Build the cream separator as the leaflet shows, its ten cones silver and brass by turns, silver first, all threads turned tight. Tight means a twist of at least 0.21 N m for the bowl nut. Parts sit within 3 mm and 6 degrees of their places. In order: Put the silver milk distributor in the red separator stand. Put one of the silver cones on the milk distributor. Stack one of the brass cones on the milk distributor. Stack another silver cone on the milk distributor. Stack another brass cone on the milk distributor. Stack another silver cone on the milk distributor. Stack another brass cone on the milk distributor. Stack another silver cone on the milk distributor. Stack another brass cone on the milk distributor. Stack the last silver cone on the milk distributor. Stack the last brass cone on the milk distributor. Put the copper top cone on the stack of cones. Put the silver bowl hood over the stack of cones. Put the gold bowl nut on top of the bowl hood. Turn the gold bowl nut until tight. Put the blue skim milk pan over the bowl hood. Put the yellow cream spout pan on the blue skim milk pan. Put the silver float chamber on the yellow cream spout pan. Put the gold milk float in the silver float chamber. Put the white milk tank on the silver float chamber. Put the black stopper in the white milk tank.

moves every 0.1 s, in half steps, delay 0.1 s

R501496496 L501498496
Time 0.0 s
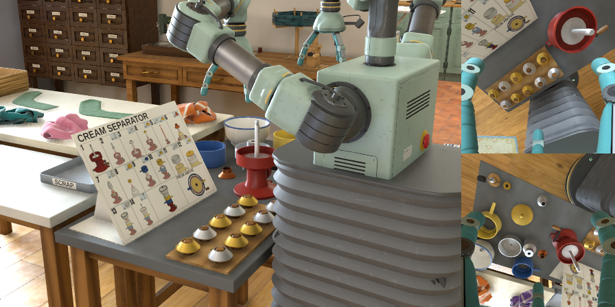C518 R567576707500600500443500418142t500418647i571541647m429541647e634521684 L497586645500600500557500582142t500582647i571459647m429459647e474536579

B499496503
B496485510
B492470518
B489459525
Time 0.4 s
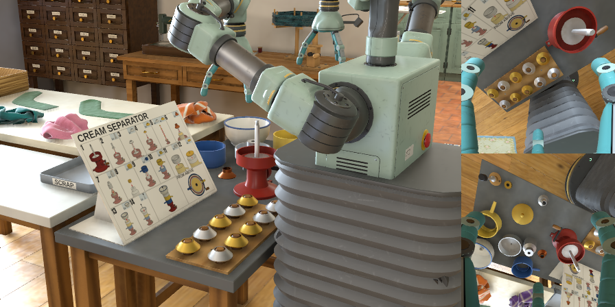C518 R567576709501600500445501416142t500418647i571541647m429541647e636521689 L498586646501600500554499584142t500582647i571459647m429459647e479536580

B488454528
B489455527
L497498497 B491463522
B494476515
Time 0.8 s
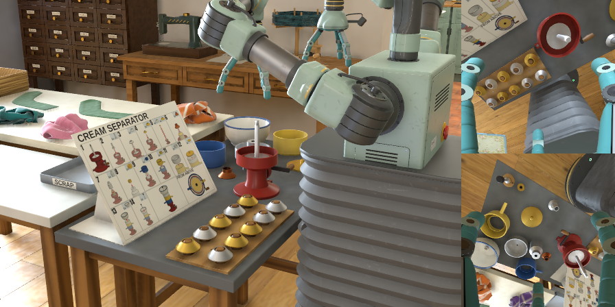C518 R573577723499600499452499412142t500418647i571541647m429541647e640521706 L509586655499600499548501588142t500582647i571459647m429459647e492536585

hold
hold
hold
R504498499
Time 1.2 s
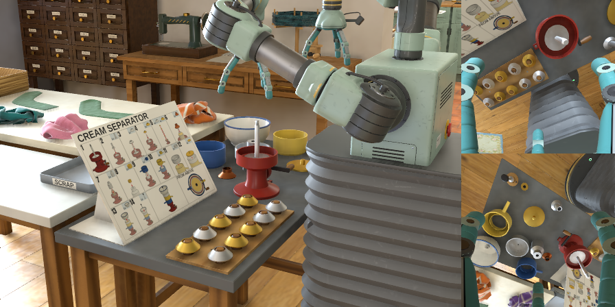C518 R570576722500600500453500412142t500418647i571541647m429541647e640521708 L507586653500600500547500588142t500582647i571459647m429459647e493536585

hold
hold
hold
hold
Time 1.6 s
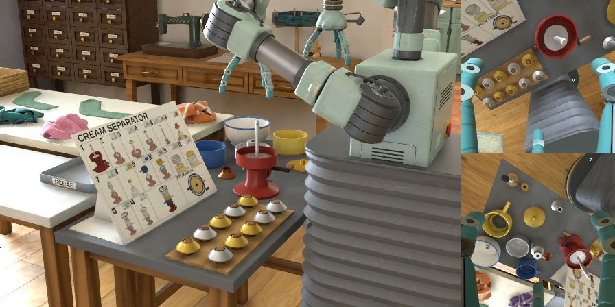C518 R572577724500600499453499412142t500418647i571541647m429541647e641522708 L509586655500600500547501588142t500582647i571459647m429459647e494535586

hold
hold
hold
hold
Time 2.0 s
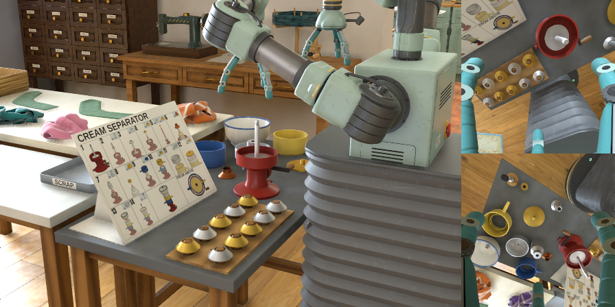C518 R571576723500600500453500412142t500418647i571541647m429541647e640521708 L508586654500600500547500588142t500582647i571459647m429459647e493536586

Rt500505500i496498500m504498500 L497494489500488500500
R501496496t500512500i490494500m510494500 L490490475500474500500
Ri490494500m510494500 L482486458500456500500
Rt500510499i491495499m509495499 L479482447500442500500
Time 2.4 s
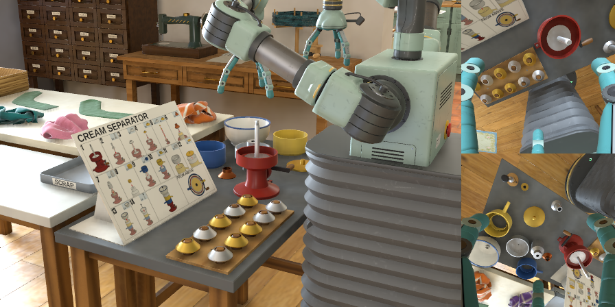C518 R572576724500600500453500412127t500428647i562536647m438536647e640521708 L507585651500600500535500594142t500582647i571459647m429459647e492535583

Rt500506500i491495500m509495500 L477478440500432500500
Rt500506500i490495500m510495500 L475478437500426500500
Rt500505500i490494500m510494500 L474478435500424500500
Rt500506500i490494500m510494500 L474478435500422500500
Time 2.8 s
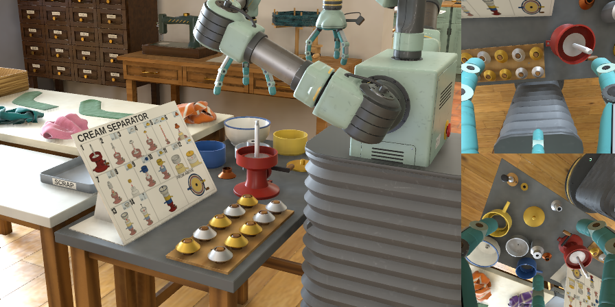C518 R571576723500600500453500412106t500436647i551530647m449530647e640521708 L502582641500600500494500600142t500582647i571459647m429459647e488534573

Rt500507500i490494500m510494500 L474476435500422500500
Rt500508500i490494500m510494500 L474476435500422500500
Rt500508500i490494500m510494500 L474476435500422500500e483504446
Rt500509500i490494500m510494500 L474478433500422500500
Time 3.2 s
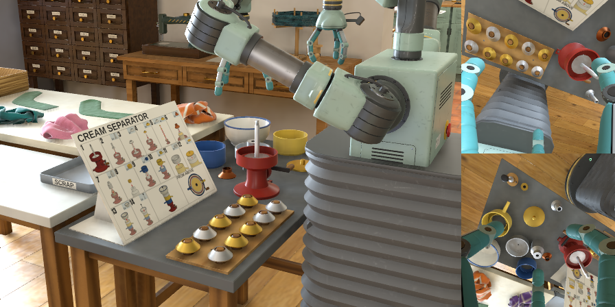C518 R571576723500600500453500412082t500445647i540523647m460523647e640521708 L497578631500600500449500586142t500582647i571459647m429459647e485534562

Rt500509500i490494500m510494500 L474478433498424499500
Rt500509500i489494500m511494500 L474478435498424499500
Rt500512500i490494500m510494500 L475478439500428500500
Rt500512500i495497500m505497500 L476480442500432500500
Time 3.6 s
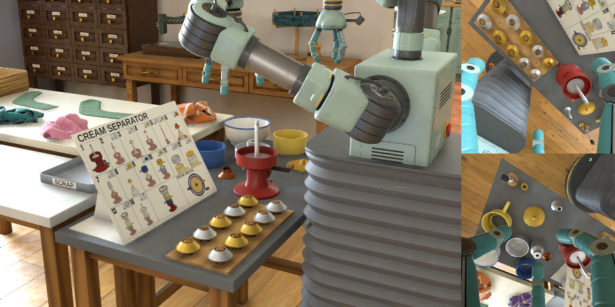C518 R571576723500600500453500412057t500456647i528516647m472516647e641521708 L492574620500600500416500555142t500582647i571459647m429459647e483534552

Rt500512500i496498500m504498500 L481484454500446500500
Rt500509500i499499500m501499500 L487488465498462499500
Rt500503499i493496498m507496498 L493492480498478499500
Rt500503500i499499500m501499500
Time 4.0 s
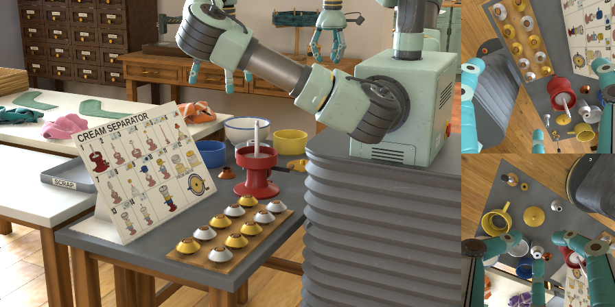C518 R571576723500600500453500412043t500468647i524514647m476514647e641521708 L489572614500600500405500531142t500582647i571459647m429459647e482534547

Rt500502499i497499499m503499499
Rt500506499i495497498m505497498
Rt500501500i501500500m499500500
Rt500503499i497498499m503498499
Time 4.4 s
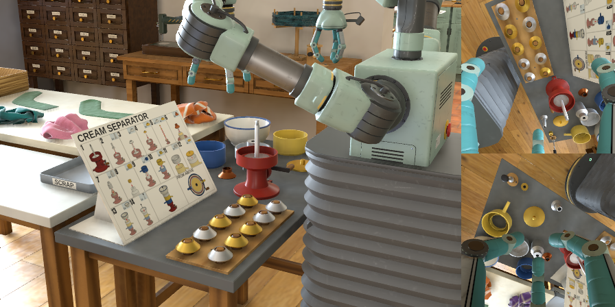C518 R571576723500600500453500412034t500472646i521512645m479512645e641521709 L489572613500600500404501529142t500582647i571459647m429459647e482534546

Rt500500501i504502502m496502502
Ri503502501m497502501
R502494494 L503496495
hold
hold
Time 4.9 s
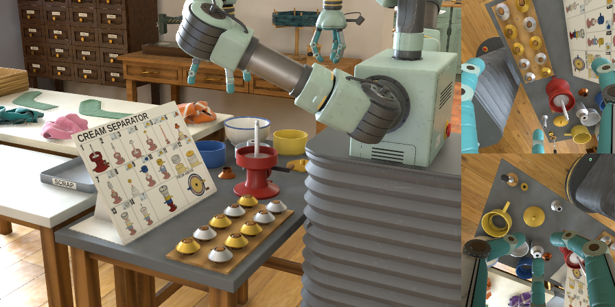C518 R571576723500600500453500412039t500472647i524514647m476514647e641521708 L489572613500600500404500529142t500582647i571459647m429459647e482533546

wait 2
R503498497
R508502500
R519510505500502500500
R532522511501504498500
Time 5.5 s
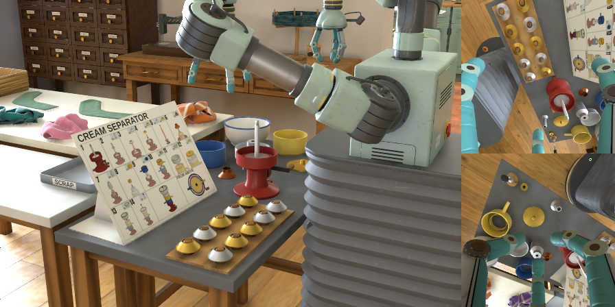C518 R572576723500600500453500412039t500472647i524514647m476514647e642522708 L489572613500600500404501529142t500582647i571459647m429459647e482533546

R547536517499506498500
R559552518497506497500
R564568517497506497500e550570522
R565586511495504497500e551586526
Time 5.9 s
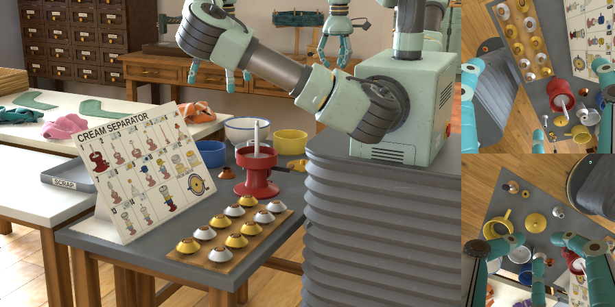C518 R580583726501600498450499413039t500472647i524514647m476514647e649530711 L490572613500600500404501529142t500582647i571459647m429459647e482533546

R557600503493500496500e546600529
R546612492493494496500e538608529
R530618479493488496500e523616531
R512620464492482498500e506622533
